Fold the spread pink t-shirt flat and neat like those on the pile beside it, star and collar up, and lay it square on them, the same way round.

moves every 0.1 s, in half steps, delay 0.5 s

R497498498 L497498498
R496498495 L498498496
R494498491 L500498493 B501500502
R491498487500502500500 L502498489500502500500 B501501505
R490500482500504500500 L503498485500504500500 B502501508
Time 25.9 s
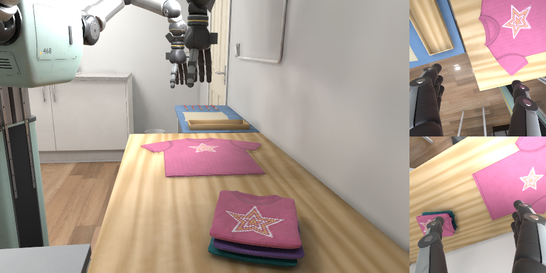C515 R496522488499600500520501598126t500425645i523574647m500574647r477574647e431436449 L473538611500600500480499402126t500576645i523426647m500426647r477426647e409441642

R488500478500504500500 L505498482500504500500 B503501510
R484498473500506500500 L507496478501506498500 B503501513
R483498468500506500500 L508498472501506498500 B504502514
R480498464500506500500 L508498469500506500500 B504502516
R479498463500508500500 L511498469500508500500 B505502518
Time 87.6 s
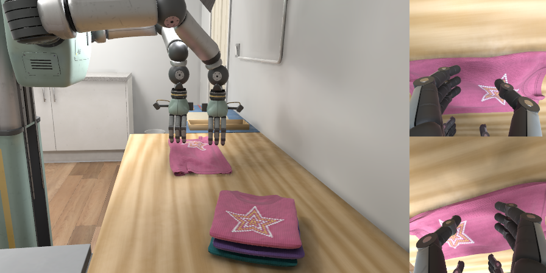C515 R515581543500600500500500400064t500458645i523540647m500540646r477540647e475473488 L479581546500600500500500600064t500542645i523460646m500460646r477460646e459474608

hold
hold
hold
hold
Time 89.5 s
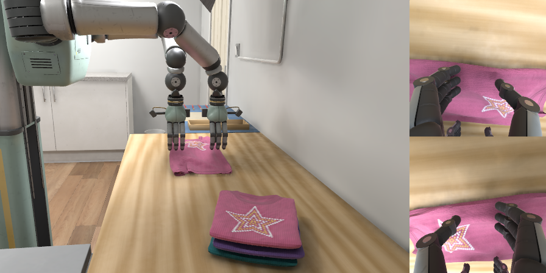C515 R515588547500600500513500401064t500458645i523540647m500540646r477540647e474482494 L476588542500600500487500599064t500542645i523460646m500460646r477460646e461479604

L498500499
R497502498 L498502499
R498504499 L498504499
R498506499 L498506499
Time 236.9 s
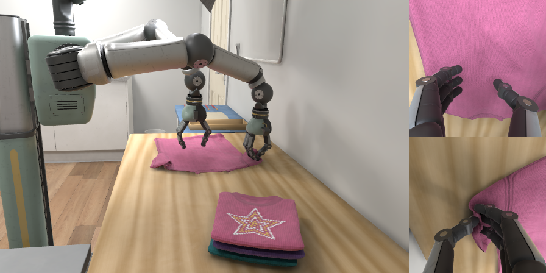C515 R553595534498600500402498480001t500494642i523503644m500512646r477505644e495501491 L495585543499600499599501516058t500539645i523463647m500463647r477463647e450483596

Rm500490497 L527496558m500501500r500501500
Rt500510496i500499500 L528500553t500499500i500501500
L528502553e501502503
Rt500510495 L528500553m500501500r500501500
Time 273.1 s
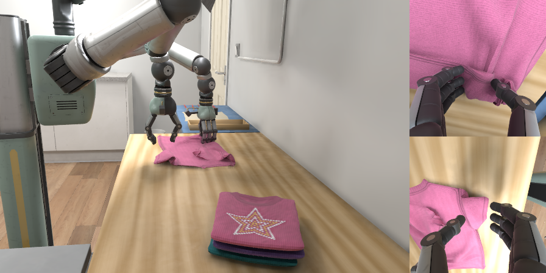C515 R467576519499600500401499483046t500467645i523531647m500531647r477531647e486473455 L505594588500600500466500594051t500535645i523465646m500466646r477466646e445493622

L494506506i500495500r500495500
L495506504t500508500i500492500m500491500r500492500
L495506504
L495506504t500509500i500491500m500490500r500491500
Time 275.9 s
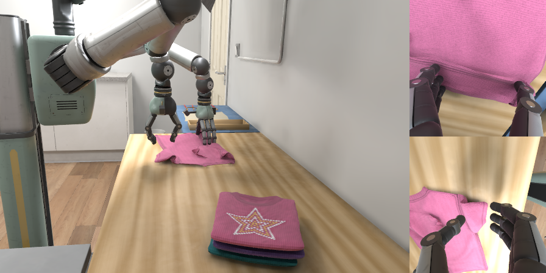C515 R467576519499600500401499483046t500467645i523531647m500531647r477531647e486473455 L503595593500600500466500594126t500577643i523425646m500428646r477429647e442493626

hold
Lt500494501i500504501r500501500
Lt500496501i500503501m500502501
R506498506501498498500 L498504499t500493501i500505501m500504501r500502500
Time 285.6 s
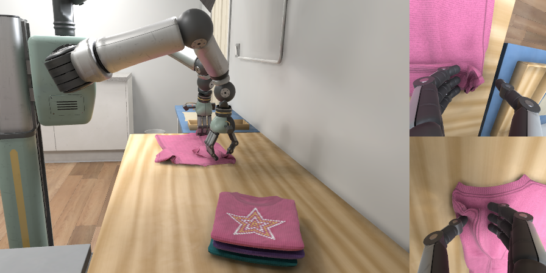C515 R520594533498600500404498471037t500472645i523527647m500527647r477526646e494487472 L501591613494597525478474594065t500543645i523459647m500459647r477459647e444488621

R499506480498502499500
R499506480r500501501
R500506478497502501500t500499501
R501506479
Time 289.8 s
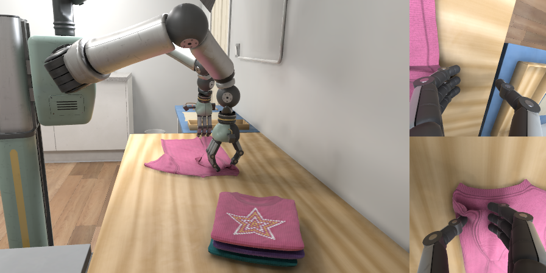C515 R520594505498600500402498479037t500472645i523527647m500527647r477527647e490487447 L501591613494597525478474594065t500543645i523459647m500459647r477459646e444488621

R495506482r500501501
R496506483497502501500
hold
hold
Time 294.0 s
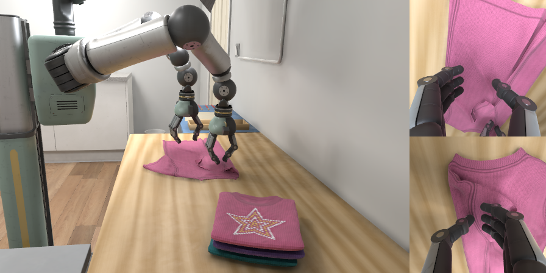C515 R518590511498600499401498485012t500485645i523514647m500514646r477515646e491488449 L486584547499600500595501531052t500536645i523466647m500466647r477466647e446476600

R497510501 L499526494
R499510502 L499526497
L498514499500500500500
hold
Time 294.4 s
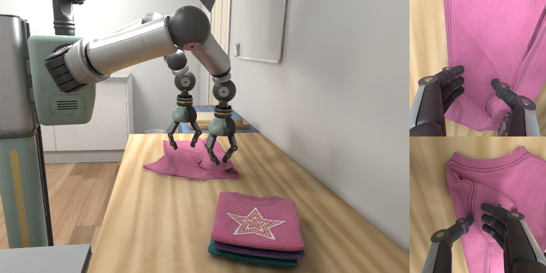C515 R518591511498600500401498485012t500484645i523515646m500515647r477515646e492488450 L484587537499600500599501515050t500534645i523467647m500467647r477467647e449478592

hold
hold
hold
R496498502
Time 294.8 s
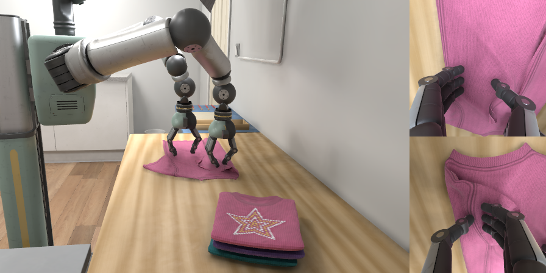C515 R518593511498600499401498485012t500484645i523515646m500515647r477515646e492489450 L484593535499600500599501515050t500534645i523467647m500467647r477467647e451482591

L498498503
R496498502
hold
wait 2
L499500502
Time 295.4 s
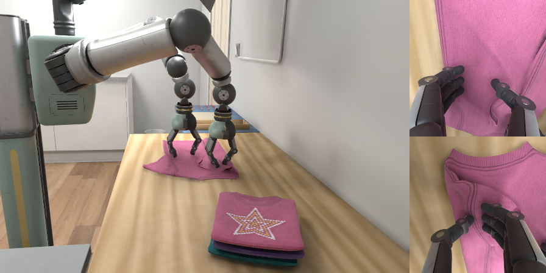C515 R518593511498600500401498485012t500484645i523515646m500515647r477515646e492489450 L484593535499600500599501515050t500534645i523467647m500467647r477467647e451482591

L497504501
L497506501
L497504501
L497504501
L497504501
L499506502
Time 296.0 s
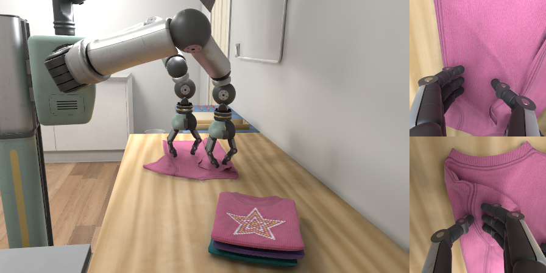C515 R517593511498600499401498485012t500484645i523515646m500515647r477515646e492489450 L484593536499600500599501515050t500534645i523467647m500467647r477467647e451482591

L497506501
hold
hold
hold
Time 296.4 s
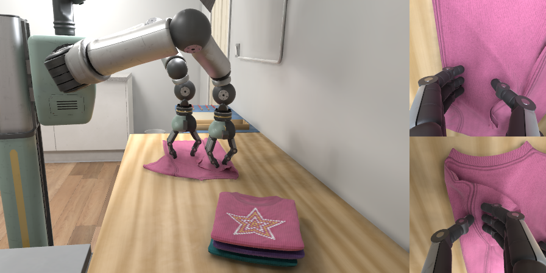C515 R517593511498600499401498485012t500484645i523515646m500515647r477515646e492489450 L484595535499600500599501515050t500535645i523467647m500467647r477467647e451483591

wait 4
Lt500501500
R499500502
hold
R497502501 L499504502
hold
hold
R499500502
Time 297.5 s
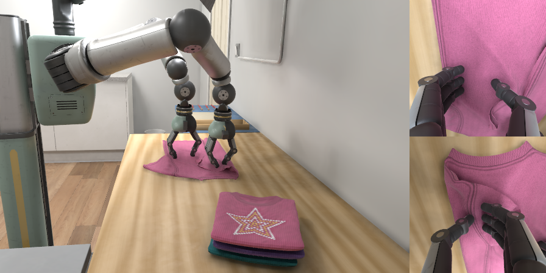C515 R517593511498600500401498485012t500484645i523515646m500515647r477515646e492489450 L484595535499600500599501515050t500535645i523467647m500467647r477467646e451483591

Li500501499
R497502501t500499500
hold
hold
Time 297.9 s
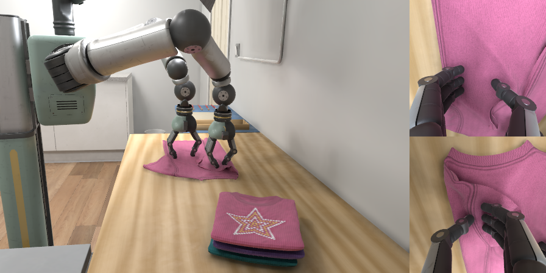C515 R517594511498600500401498485012t500484645i523515646m500515647r477515646e492490450 L484595535499600500599501515050t500535645i523467647m500467647r477467646e451483591

Li500500501m500501500r500501501
L497506501t500501501
Rt500499501r500500501
L497504501r500501500
Ri500500501 Li500499500
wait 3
R502500501 Lt500501500
R504500500i500501500
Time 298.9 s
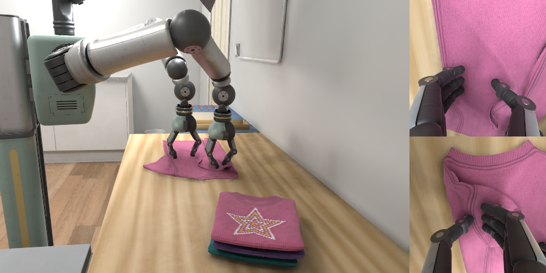C515 R517594511498600500401498485013t500484645i523514647m500514647r477514647e492490450 L484595535499600500599501515050t500535645i523467647m500467647r477467647e451483591

R508500503
R508500503 Li500499500
R508500503r500500499
R508500503 Lr500500499
R509500501
R509500501
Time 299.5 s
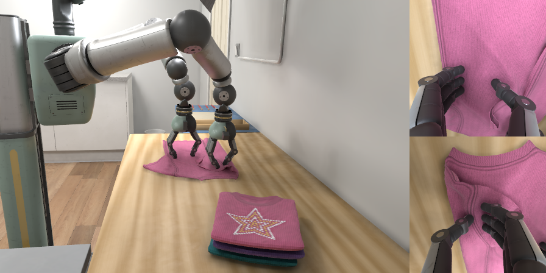C515 R519594512498600499401498485013t500484645i523515647m500515647r477515647e493490451 L484595535499600500599501515050t500535645i523467646m500467647r477467647e451483591

R508500503t500499500 Lr500499500
R508500503
R508500503i500499499 Lm500500499
R508500503t500499500 Li500499501r500500501
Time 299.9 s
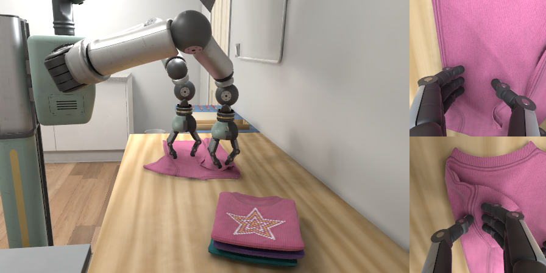C515 R520594512498600499401498485013t500484645i523515647m500515647r477515646e493490452 L484595535499600500599501515050t500535645i523467646m500467647r477467646e451483591

R509500501
R509500501i500499500
R508500503m500500499 Lm500500501
R508500503r500500501 Lr500499500
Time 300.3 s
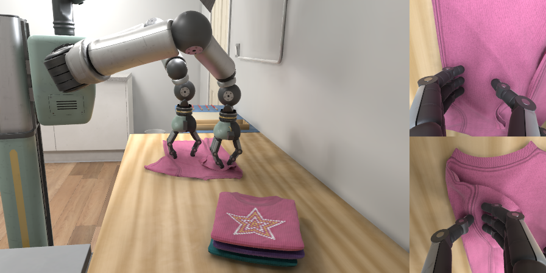C515 R522594512498600499401498485013t500484645i523515647m500515647r477515646e493490453 L484595535499600500599501515049t500535645i523467646m500467646r477467646e451483591

R506500502
Rm500499500
Rt500498501r500499500
hold
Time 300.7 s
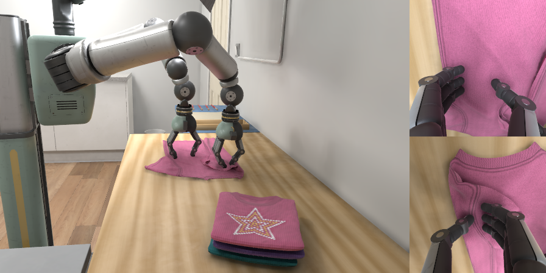C515 R524594512498600500401498485013t500484645i523515646m500515647r477515646e493490454 L484595535499600500599501515050t500535645i523467647m500467646r477467647e451483591

Li500499500
R499498502r500498499
hold
R502498501 Lm500499500
R504498500
R506500502t500498500
R506500502r500501500
R506500502
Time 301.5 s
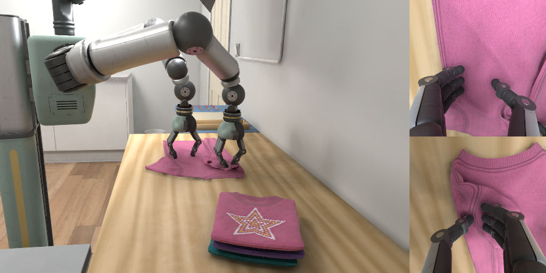C515 R525594513498600500401498485013t500484645i523514646m500514646r477514647e494490454 L484595535499600500599501515049t500535645i523467647m500467647r477467646e451483591

R506500502
R508498503t500499500
R508498503i500501500r500499500 Lr500499501
R505500503
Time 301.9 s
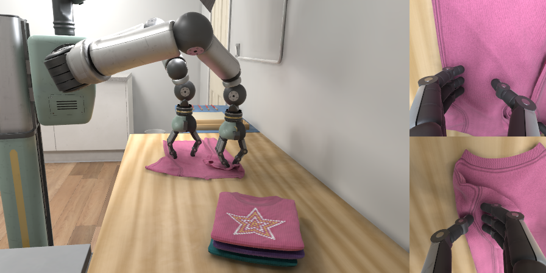C515 R527594513498600500401498485014t500483645i523514646m500514646r477515646e494491455 L484595535499600500599501515050t500535645i523467647m500467646r477467646e451483591

R505500503t500502500i500499500
R506500502t500505498i500497499m500498499r500498499
R506500502t500507498i500496499m500497499r500497499 Lr500498500
R506498502 L497506501i500499500
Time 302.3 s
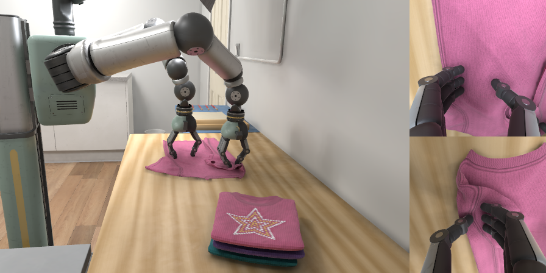C515 R529594513498600499401498485014t500483645i523515646m500514646r477515646e494491456 L484595535499600500599501515050t500535645i523467647m500467646r477467647e451483591

Rt500502499m500499500
Ri500499500
R497500501t500499501 L496504502m500500501
Rt500498502i500501501r500500501 Li500499500
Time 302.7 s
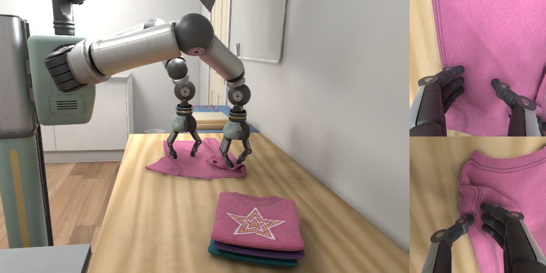C515 R531594514498600500401498485007t500487643i523512646m500513645r477513646e494491457 L484595535499600500599501515050t500535645i523467647m500467646r477467647e451483591

Rt500497502m500501501r500501501
Rt500498501
Rm500500501 L497506501
Lm500499500
Rr500499500 L497504501r500499500
R497492501r500501500 L497498501
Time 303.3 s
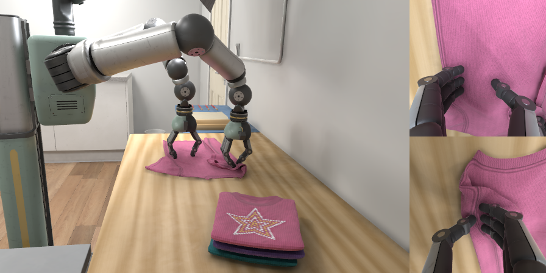C515 R531594514498600500401498485008t500487644i523512646m500513646r477513646e494491457 L484595535499600500599501515049t500535645i523466646m500467647r477467647e451483591

R497484501t500498500i500501500m500501500 L496490502
R499480502t500496501i500503500m500503500r500503500 L496484502i500501500
R497478501t500498501i500502500m500502500r500501500 L497478501i500501500r500501500
R497478501t500497500i500503500m500503500r500502500 L497478501t500499500
R497478501t500499500m500501500r500501500 L496480502
R487482501t500495500i500505500m500504500r500504500 L493482515
R475484498t500499500i500501500m500501500r500501500 L489484528
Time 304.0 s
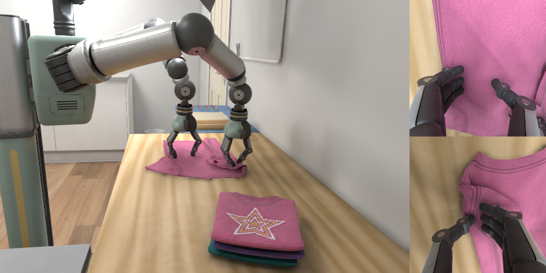C515 R531592513498600499401498485009t500486644i523512646m500513647r477513646e494490457 L484593536499600500599501515050t500535645i523466646m500467647r477466647e451482592

R469484497t500496500i500504500m500504500r500504500 L486484536
R468484498t500499500i500501500m500501500r500501500 L485484538
R469486497t500496500i500504500m500504500r500504500 L485484538
R469486497t500499500i500501500m500501500r500501500 L485484538
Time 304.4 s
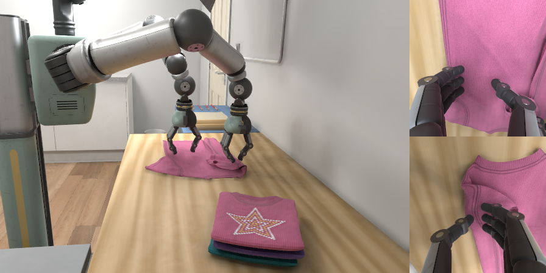C515 R530588513498600500401498485015t500483645i523516646m500516647r477516646e493488456 L484589537499600500599501515050t500535645i523467647m500467647r477467647e449479593

R469484497500498500500t500496500i500504500m500504500r500504500 L485486538
R469484497t500499500i500501500m500501500r500501500e494488491 L485486538
R468486498t500496500i500504500m500504500r500504500e493486493 L485484538
R468486498t500493500i500506500m500507500r500507500e494492491 L483484537
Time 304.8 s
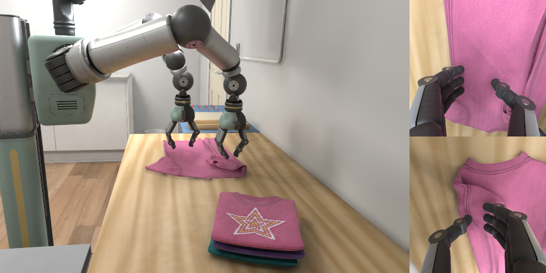C515 R525585513498600500401498485020t500480645i523519646m500518647r477518646e492486452 L482586544499600500599501515050t500535645i523467647m500467647r477467647e446476601

R478488498t500490500i500509500m500510500r500510500 L488490526501500503500
R491494499t500491500i500508500m500508500
hold
hold
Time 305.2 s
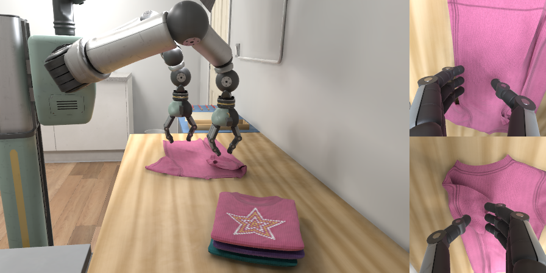C515 R518582512499600500401498485026t500477645i523522646m500521647r477522647e490484449 L479582553499600500599501515050t500535645i523467647m500467647r477467647e443474609

R496506502500500504500 L490498515e494494510
R494512501499500509500 L483498527e486492522
R494516501499500509500 L482498531e485494526
R494516501499502509500 L482498531
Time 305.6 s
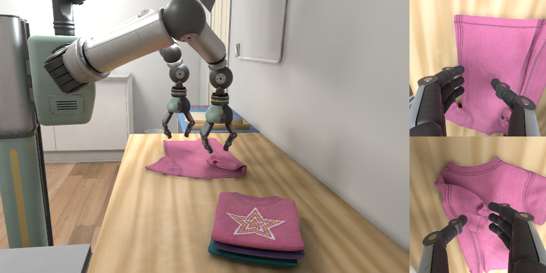C515 R515580512498600500401498485044t500469645i523530647m500530647r477530647e489483447 L478581556498600500599502515050t500535645i523467647m500467647r477467647e441473611

R496516502498500511500 L483496530
R494518501498500511500 L481498530
R493516503499500509500 L481498530
R494514501499500509500 L482498531499498497500
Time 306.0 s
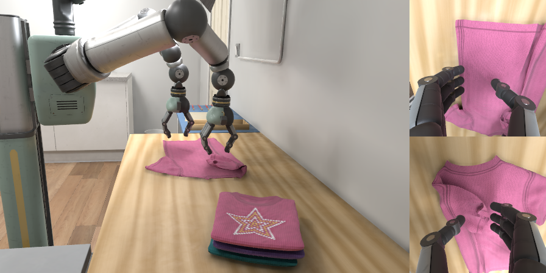C515 R514583512493600499401493485047t500467645i523532647m500531647r477531647e490485449 L475581560498600500599502515050t500535645i523467647m500467647r477467647e439471614

R496516502499500509500 L483496530
R494514501499500509500 L482498529500500500500
R486508500498500506500 L484500521
R475502498 L485500512
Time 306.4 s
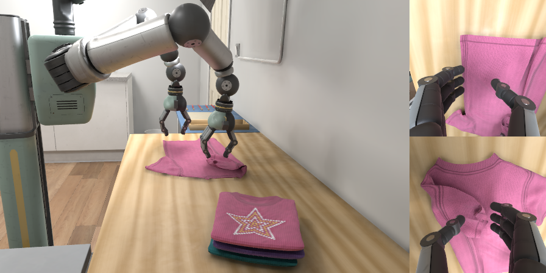C515 R514587512485599498402485485047t500467645i523532647m500531647r477531647e492487452 L472581567498600500599502515050t500535645i523467647m500467647r477467647e435471621

R472500496 L488500507
R473498497 L488502507
R474498500 L488502507
R472500499 L488502507
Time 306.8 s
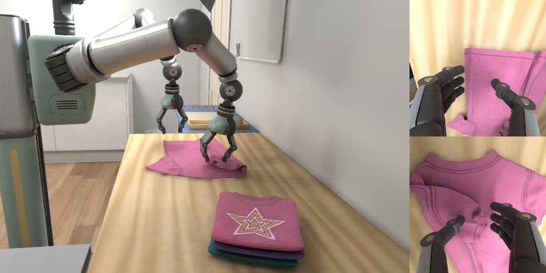C515 R512590512479598497403479485047t500467645i523532647m500531647r477531647e493489454 L469581573498600499599502515050t500535645i523467647m500467647r477467647e431471626

R472500496 L487502509
R475498498 L488502507
R484498499 L492500505
hold
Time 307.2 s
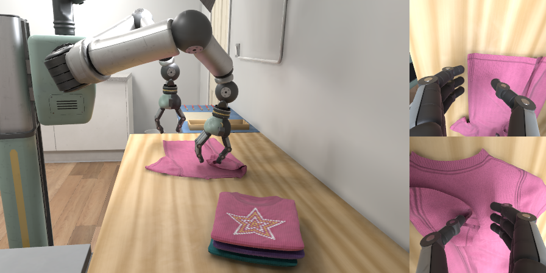C515 R507590512479598497403479485047t500467645i523532647m500531647r477531647e493490452 L467581574498600500599502515050t500535645i523467647m500467647r477467647e430471628

hold
hold
hold
hold
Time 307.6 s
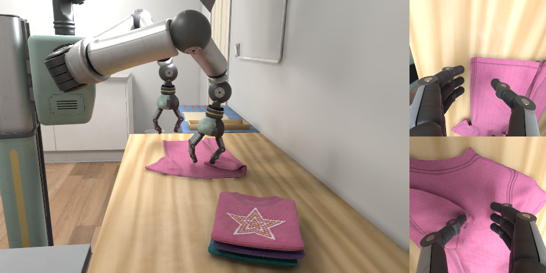C515 R502590511479598497403479485047t500467645i523532647m500531647r477531647e492490449 L465582576498600500599502515050t500535645i523467647m500467647r477467647e429471629

L497500498
hold
hold
hold
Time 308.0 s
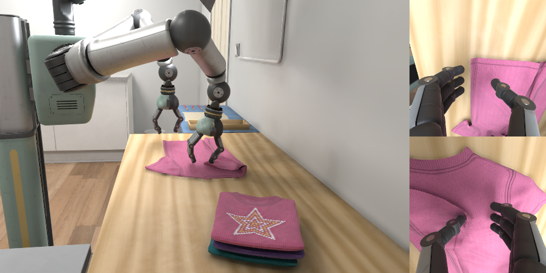C515 R502591511479598497403479485047t500467645i523532647m500531647r477531647e492490449 L465582576498600500599502515050t500535645i523467647m500467647r477467647e429471629

R483498501
R468498498
R463498498
R463498498
R463498498e497494498
R465498499
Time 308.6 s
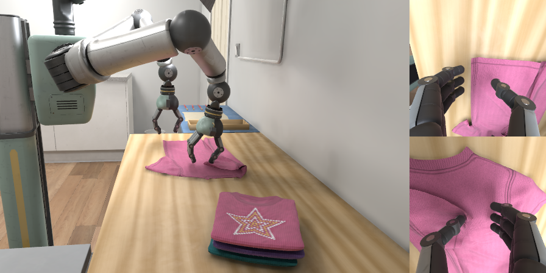C515 R502591511479598497403479485047t500467645i523532647m500531647r477531647e492490449 L465582576498600500599502515050t500535645i523467647m500467647r477467647e429471629

R478498500
hold
R497500501498500499500
hold
